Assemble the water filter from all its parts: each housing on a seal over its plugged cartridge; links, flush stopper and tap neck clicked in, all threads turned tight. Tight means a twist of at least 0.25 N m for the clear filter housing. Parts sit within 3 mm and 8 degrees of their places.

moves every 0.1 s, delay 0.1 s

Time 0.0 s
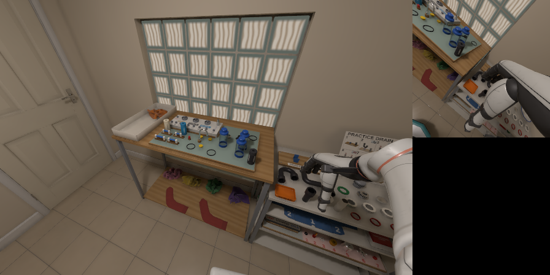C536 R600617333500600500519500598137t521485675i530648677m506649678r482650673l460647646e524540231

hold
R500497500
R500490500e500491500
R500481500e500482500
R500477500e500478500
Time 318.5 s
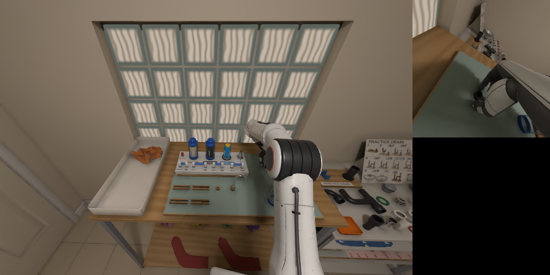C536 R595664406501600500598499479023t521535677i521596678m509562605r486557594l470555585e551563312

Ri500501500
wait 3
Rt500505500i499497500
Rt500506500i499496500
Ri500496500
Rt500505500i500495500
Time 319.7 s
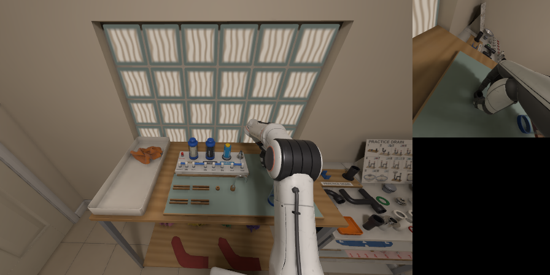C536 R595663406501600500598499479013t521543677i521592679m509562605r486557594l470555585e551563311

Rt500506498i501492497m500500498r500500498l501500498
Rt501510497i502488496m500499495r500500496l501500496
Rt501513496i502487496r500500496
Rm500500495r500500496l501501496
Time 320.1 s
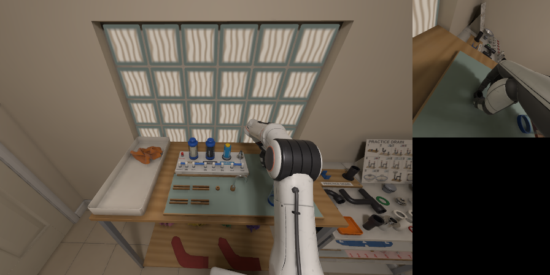C536 R595664406501600500598499479011t522544676i522590678m509562603r486557592l470555583e551563311

Rt501512497m500500495r500500496l501501496
Rr500500496
Rm500500496r500501496l500501497
Rm500500496r500501496l500501497
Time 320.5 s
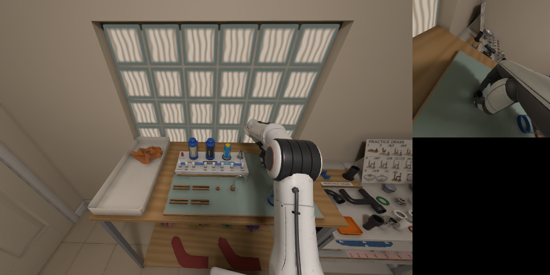C536 R595664406500600500598500479010t522545676i522590678m509561597r486557587l470557578e551563311

hold
R500497499m500500496r499501496l500501497
R498489499500498500500
R495482500500495500500m500501497r499501497l500501497
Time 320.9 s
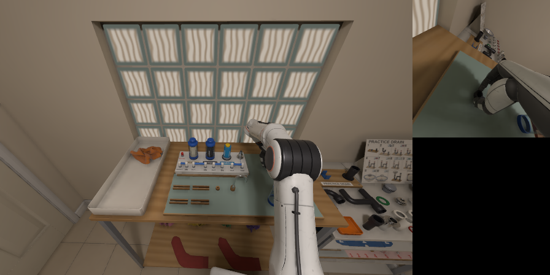C536 R595663405500600500598500479010t522545676i522590678m510561593r486558583l470558575e551563311

R491482502500489500500
R487485503500483500500m500502498r500502499l500501499
R485486504501481500500
R485485504501482500500
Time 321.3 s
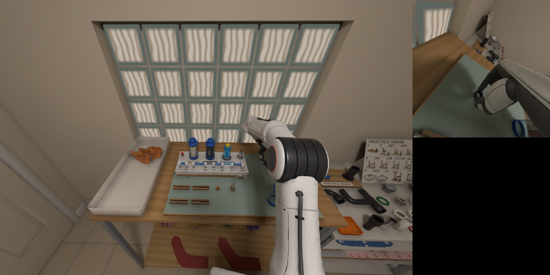C536 R591657407501600499600499495010t522545676i522590678m510563590r486559580l469559572e549558306

R486485504500482500500i501488497r499502499
R485485504500482501500
R485486503501482501500
R485486503501482500500
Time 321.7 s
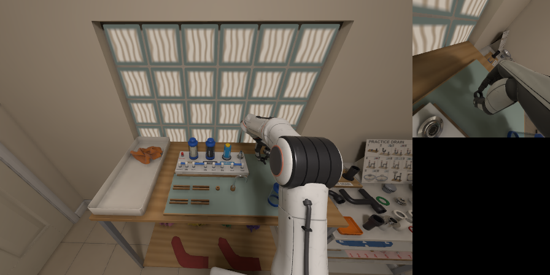C536 R584650409501600499597499523011t522545676i522590678m510564589r485561580l469560572e547553299

R486486504501481500500
R486487504501482501500
R486489503501482501500
R485490503501482501500
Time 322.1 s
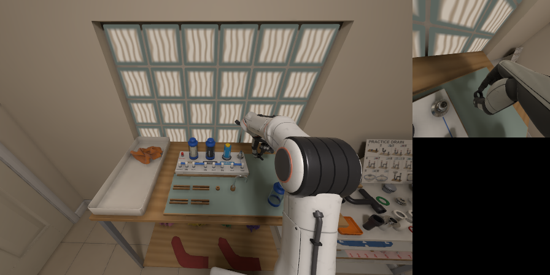C536 R578645411501600500587499550011t522545676i522590678m510564589r485561580l469560572e546548292

R485491504501482501500
R486492504501482501500
R486493503501482501500
R486494503501482501500
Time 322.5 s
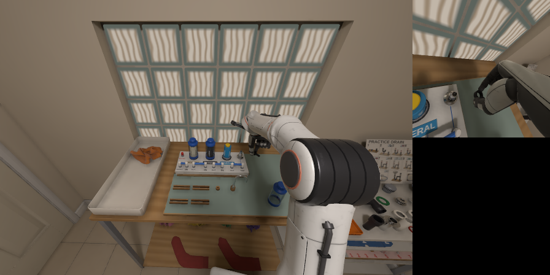C536 R571641413501600500569499572011t522545676i522590678m510564589r485561580l469560572e546546287

R486494504501482501500
R487495504500482501500
R486496504501481501500
R486496504501482501500
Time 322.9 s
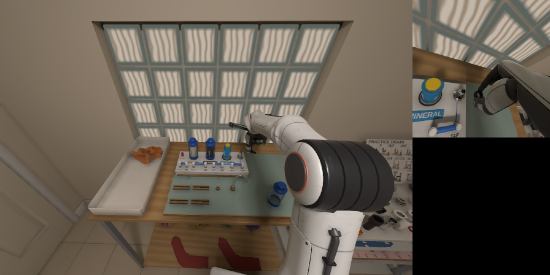C536 R564639415501600500546499589011t522545676i522590678m510564589r485561580l469560572e546544285

R486496503501482501500
R487496503501482501500
R489497503500482501500
R490499503500484501500
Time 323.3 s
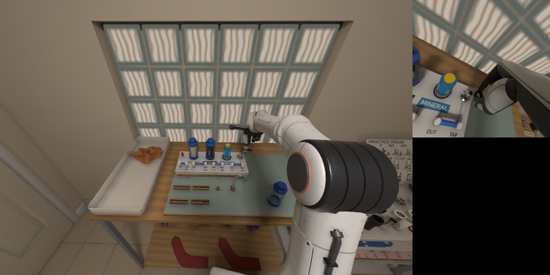C536 R557638417502600501519499598011t522545676i522590678m510564589r485561580l469560572e547544285

R492505502501490501500
R494508501501495501500
R497506500500498502500
R499501499
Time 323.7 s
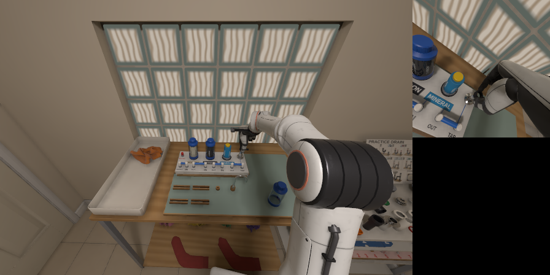C536 R554639418502600501503499600011t522545676i522590678m510564589r485561580l469560572e548545286

hold
hold
R500500499500498499500
R500501499499496499500
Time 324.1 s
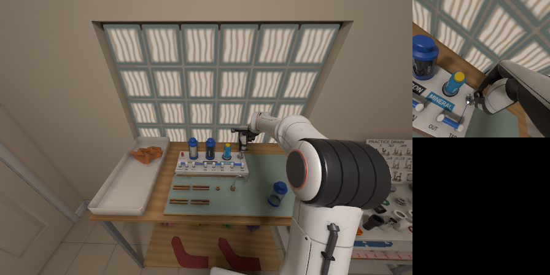C536 R553640419500600501501499600011t522545676i522590678m510564589r485561580l469560572e548545287

R500502499499496499500
R501502499499496499500
R500502499499496499500
R500502499500496499500
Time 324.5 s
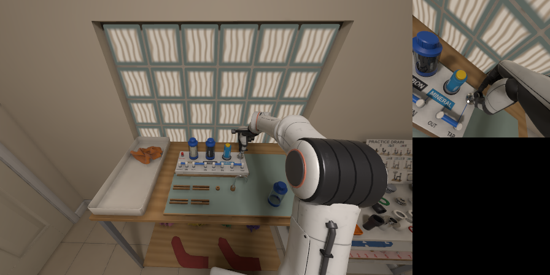C536 R553642418502600499495501600011t522545676i522590678m510564589r485561580l469560572e548546288

R500506499
R501510499
R501512499
R501512498
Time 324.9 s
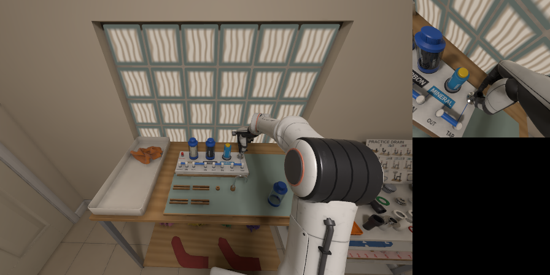C536 R553644419503600500492501600011t522545676i521590678m510564589r485561580l469560572e548547289

R500507498
hold
hold
Rt501508498i501490498
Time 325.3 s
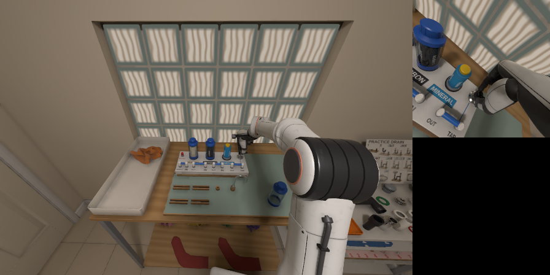C536 R553648419503600500492501600011t522545676i521590678m510564589r485561580l469560572e548547290

R500500498t500503499i500497499
Rt500499500i500501500
R500499499t500498500
Rt500498500i500501500
R500498499t500497500i500502500
Rt500495500i500505500m500499502r500499502l500499502
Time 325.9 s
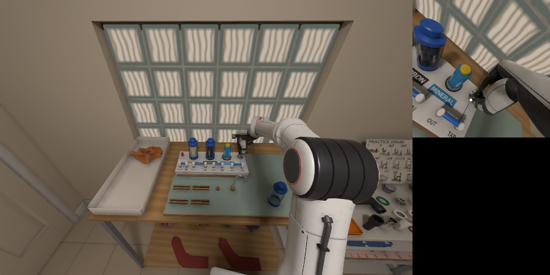C536 R553648419503600499492501600014t521543676i521592678m510564589r485561580l469560572e548547290

Rt500495500m500500503r500500505l500500504
Ri500502500m499498510r500498505l500498505
Rt500498501m499499513r500497509l502497508
Rr500498507
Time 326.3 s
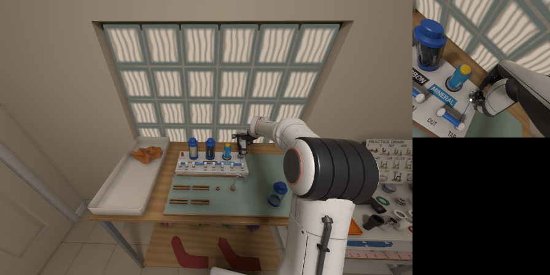C536 R553648419503600499492501600021t521538676i521597678m509563593r485560584l468559576e548547290

Rt500499500m500500507r500501505l501500504
R500493498r500500503l500500503
R500482496
R497472488t501501500i500498499m500501501r500499502
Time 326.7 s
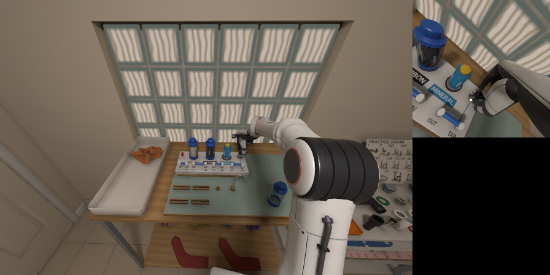C536 R553647418503600499492501600021t521537676i521597678m509561604r486559591l469557582e548547290

R492468475501502500500r500499502l501499501
R488470463501503501500t501500500i500498499
R486474457501503501500t501510498i501489498m500500499r500500499l501500499
R486480454501503501500t500501500i500500501m500500501r500500501l501500500
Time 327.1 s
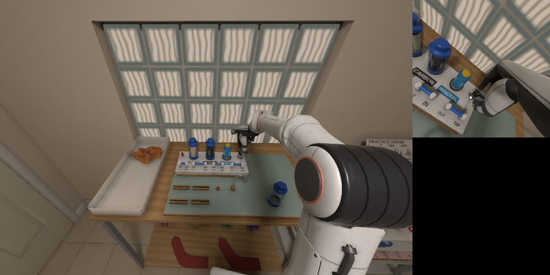C536 R550634409503600501494499600020t522538676i522595678m509562605r486557594l470555585e546541277

R485485452501503501500t499502501i499498501
R484490450500503501500t499499500i499501500m500500501r500500501
R484496450500503501500t501515496i502484495m500500497r500500497l500501498
R484501451500503501500t500503500i500496500m499500500r500500499l500501500
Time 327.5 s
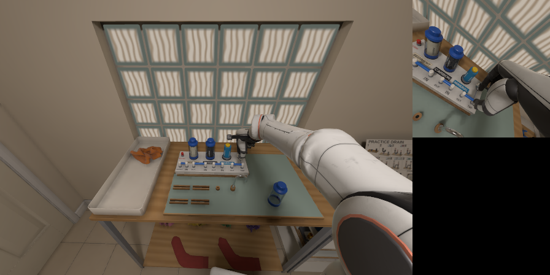C536 R543628389501600505500495600015t521541677i521592678m509562605r486557594l470555585e544536254

R484503451500503501500t501509498i501492498m500500499r500500499l500500499
R487507460500502501500t499493503i498508503m500500502r500500502l500499501
R493513475t500501500i500498500r500500501
R497514489t501512497i502488497m500500497r500501497l501500498
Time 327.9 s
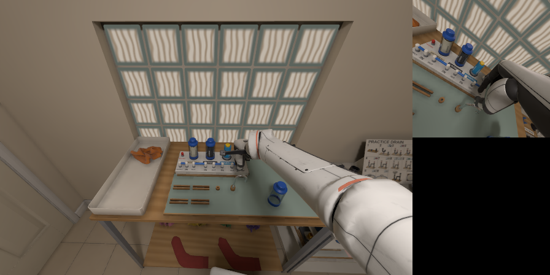C536 R537629369501600508504492600002t522549675i523584676m509561604r486557593l469556584e544538233

R499507497499500500500t500498501i500501501m499500500r500500501l501500501
Rr500500501
R500500499l500500502
Rm500500501
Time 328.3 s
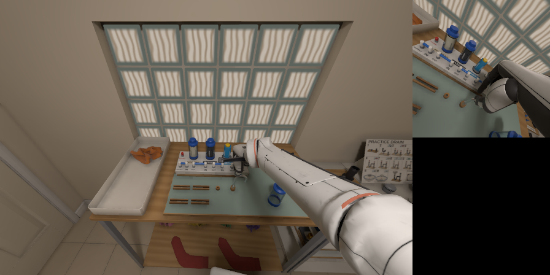C536 R536632366501600507504493600004t522548676i523584678m509562605r486557593l470555584e545538231

Rt500499500
hold
R501501500
R502507499500500503500
R503514498500499505500t500501500i500499500
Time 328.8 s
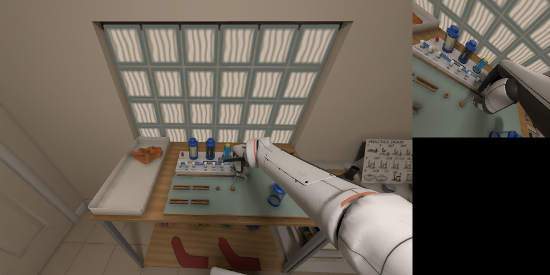C536 R536633367500600507504493600009t522545677i522587678m509562606r486557594l470555585e545538231

R503519499500499504500
R502521499
R501520499t500502500
R501516499
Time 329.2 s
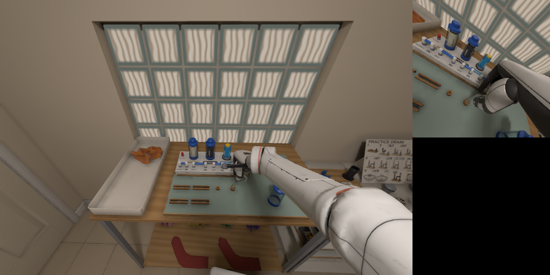C536 R536642366495600506503494600007t522546677i522586678m509562606r486557594l470555585e544537235

R501509499
hold
hold
Rt500503500i500497500
Rt499505500i500494500
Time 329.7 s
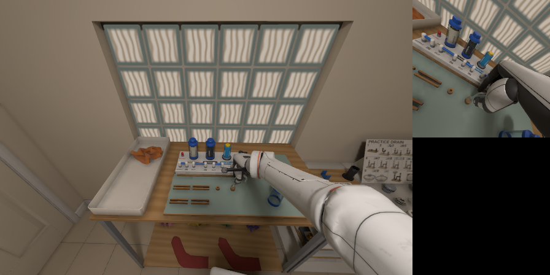C536 R536645366495600506503494600006t522547677i522586678m509562606r486557594l470555585e544537237

Rt499505500
R500500500t500505500i501494500
Rt500505500i501494500
Rt500502499i500497499
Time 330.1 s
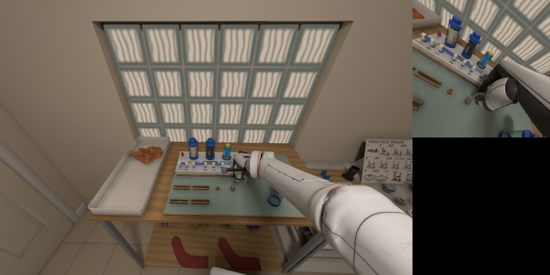C536 R536645366495600506503494600000t521552677i523581679m509562606r486557594l470555585e544537237

Rt501507497i501493497m500500497r500500498l501501498
Rt501512495i502489495m500499495r500500496l501501496
Rt501513496i502488496r500500496
Ri502488496m500500495r500500496l501501496
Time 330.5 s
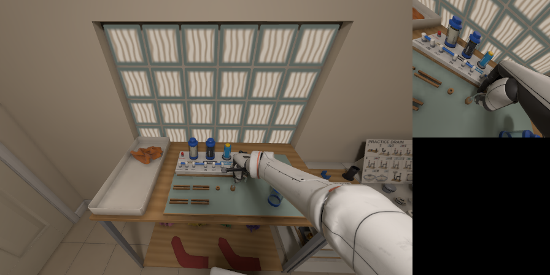C536 R536645366495600506503494600000t521553676i523579678m509562603r486557592l470556583e544537237

Rm500500495r500500496l501501496
Rr500500496
Rm500500496r500501496l500501497
R501498499t502512496m500500496r500501496l500501497
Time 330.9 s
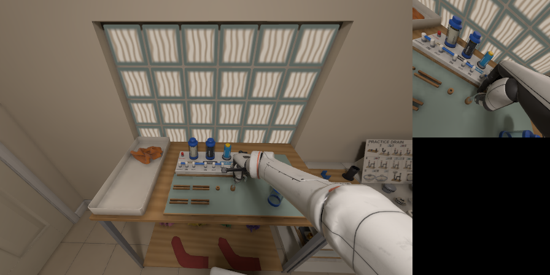C536 R536645366495600506503494600000t521554676i523579678m509562598r486557587l470557579e544537237

R501491499
R501483500m500500496r500501496l500501497
R502474505
R504469511m500501497r499501497l500501497
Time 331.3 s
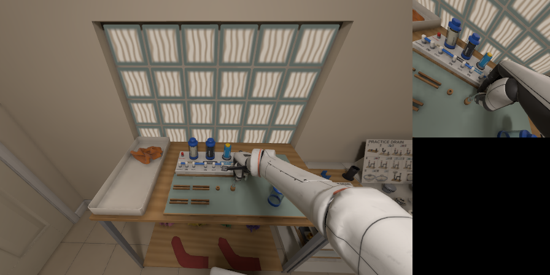C536 R536643366495600506503494600000t521554676i523579678m509562594r486558583l470558575e544537235

R508471524
R512475536499500499500m500502498r499502499
R515477542
R515477542500500499500
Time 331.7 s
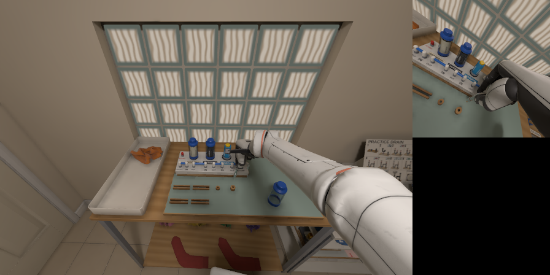C536 R539631374495600506503494600000t521554676i523579678m509563591r486559580l469559572e543537241

R515480542
R515484543501500499500
R515490545501500499500
R515493546501500498500
